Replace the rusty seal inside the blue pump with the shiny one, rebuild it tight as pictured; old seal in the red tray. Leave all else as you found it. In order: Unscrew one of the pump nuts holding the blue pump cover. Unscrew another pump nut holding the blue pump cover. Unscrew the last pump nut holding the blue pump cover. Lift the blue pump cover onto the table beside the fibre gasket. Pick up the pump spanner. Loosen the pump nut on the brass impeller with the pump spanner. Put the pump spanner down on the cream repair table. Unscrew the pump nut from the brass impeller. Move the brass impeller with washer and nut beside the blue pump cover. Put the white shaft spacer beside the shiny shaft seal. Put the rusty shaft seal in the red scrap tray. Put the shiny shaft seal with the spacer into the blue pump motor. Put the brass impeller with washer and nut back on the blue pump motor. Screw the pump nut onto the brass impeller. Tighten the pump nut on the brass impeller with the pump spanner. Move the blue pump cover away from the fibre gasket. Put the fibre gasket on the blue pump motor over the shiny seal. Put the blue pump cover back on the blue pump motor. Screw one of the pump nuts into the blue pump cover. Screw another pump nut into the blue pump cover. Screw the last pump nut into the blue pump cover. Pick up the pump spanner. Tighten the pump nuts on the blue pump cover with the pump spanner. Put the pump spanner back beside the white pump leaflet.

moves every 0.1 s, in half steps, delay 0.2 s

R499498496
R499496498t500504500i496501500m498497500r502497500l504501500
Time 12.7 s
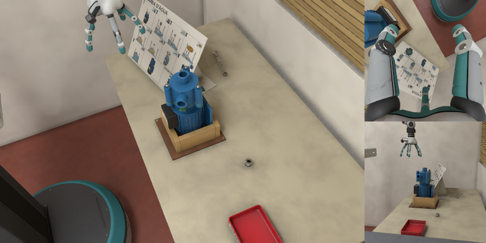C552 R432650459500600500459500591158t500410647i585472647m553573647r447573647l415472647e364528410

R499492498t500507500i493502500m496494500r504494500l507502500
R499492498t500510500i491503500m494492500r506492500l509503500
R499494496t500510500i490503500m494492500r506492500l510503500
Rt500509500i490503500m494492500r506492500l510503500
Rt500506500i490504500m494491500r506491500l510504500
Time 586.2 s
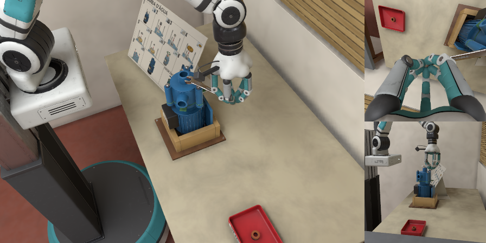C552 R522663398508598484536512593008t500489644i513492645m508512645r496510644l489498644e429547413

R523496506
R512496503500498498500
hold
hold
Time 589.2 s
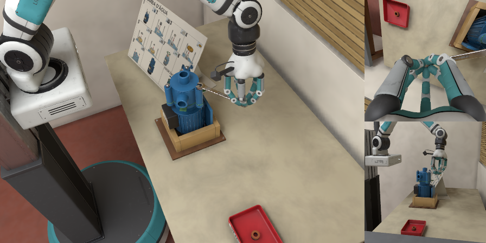C552 R528672401505596474531524592008t500489644i513492645m507512645r496510644l489498644e440554417

R497498495
R497498495
R497500495502500499500
R499500498507500498500
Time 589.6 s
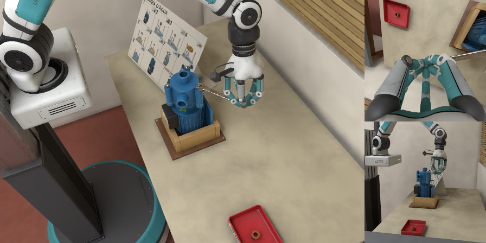C552 R528672401505596474531524592008t500489644i513492645m507512645r496510644l489498644e440554417

R499502498509500498500
R498504500509500496500
R498504500509500496500
R498502500507500498500
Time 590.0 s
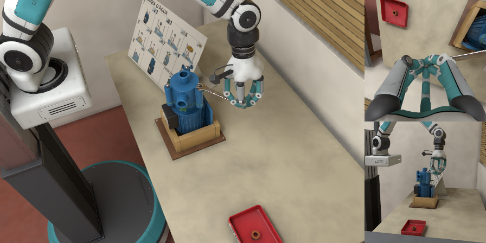C552 R528672400506597477532520593008t500489644i513492645m507512645r495510644l489498644e440554416

R498504501504500499500
hold
R498500500502500500500
R498498500
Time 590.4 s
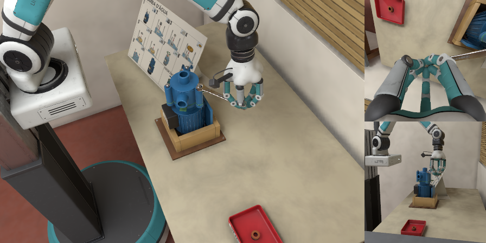C552 R528674400508598482532514594008t500489644i513492645m508512645r496510644l489498644e439553415

hold
hold
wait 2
R495498497500504500500
R494496492500508500500
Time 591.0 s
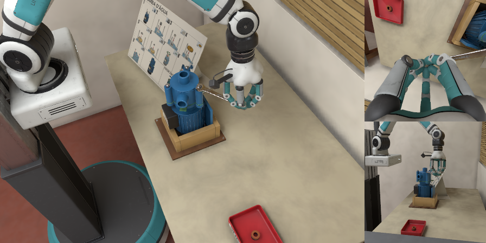C552 R528674401508598483532514594008t500489644i513492645m508512645r496510644l489498644e439554414

R492496490500510500500
R492496490500510500500
R492498490500508500500
R492498490500508500500
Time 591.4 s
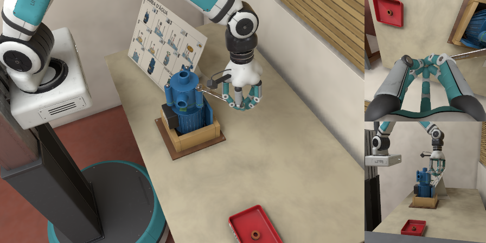C552 R527674399507598482537514592008t500489644i513491645m508512645r496510644l489498644e439553414

R490498489500510500500
R490498489500510500500
R490498489500508500500
R490496491500508500500
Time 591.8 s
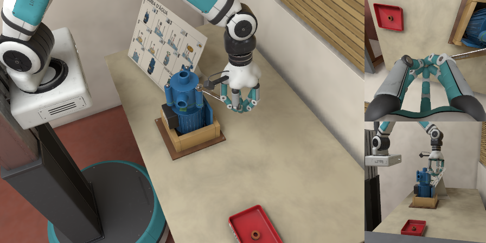C552 R525674397506598482543514589008t500489644i513491645m508512644r496510644l489498644e439553413

R490498491500508500500
R490498491500510502500
R490498491500510502500
R490498491500508500500
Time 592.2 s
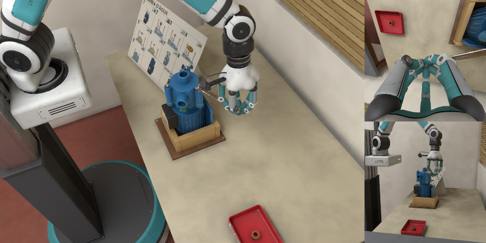C552 R524674395505598482549514586008t500489644i513491645m508512644r496510644l489498644e438552413

R490498491500508500500
R490498491500508502500
R490498491500510502500
R488498491500510500500
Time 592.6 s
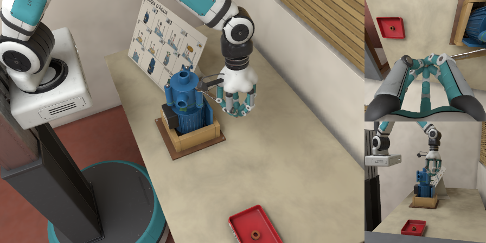C552 R522674394504598481554514583008t500489644i513491645m508512644r496510644l489498644e437552412

R488498491500508500500
R488498491500508502500
R489498493500508502500
R489498493500508500500
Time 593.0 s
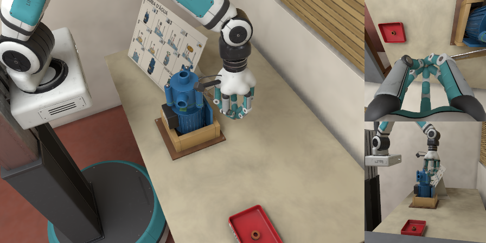C552 R520674392503598481559514579008t500489644i513491645m508512644r496510644l489498644e437552412

R487496493500510500500
R487496493500510500500
R487498493500508502500
R487498493500508502500
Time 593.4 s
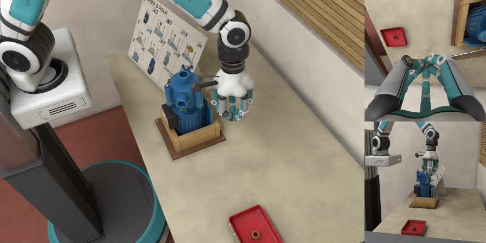C552 R518674390502598481565514575008t500489644i513491645m508512644r496510644l489498644e436551411

R487498493500508502500
R487498493500510500500
R487498493500510500500
R487498493500508502500
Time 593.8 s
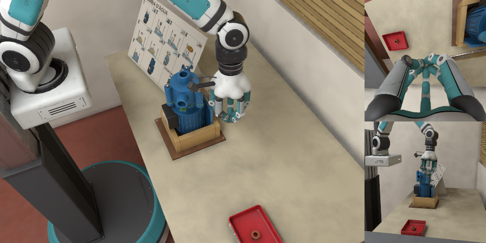C552 R516674389500598481569514571008t500489644i513491645m508512644r496509644l489498644e435551411

R487498493500508502500
R487498495500508500500
R487496495500510500500
R487496495500510502500
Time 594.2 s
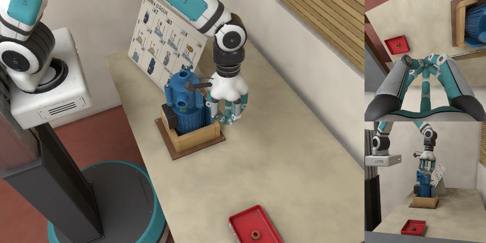C552 R514674388499598481573514566008t500489644i513491645m508512644r496509644l489498644e434550410

R487498495500508502500
R487498495500508500500
R487498495500508500500
R487498495500508502500
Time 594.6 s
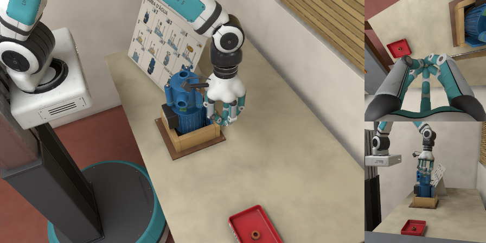C552 R512674387498598481578514562008t500489644i513491645m508512644r496509644l489498644e434550410

R487498495500510502500
R487498495500510500500
R487498495500508500500
R485498494500508502500
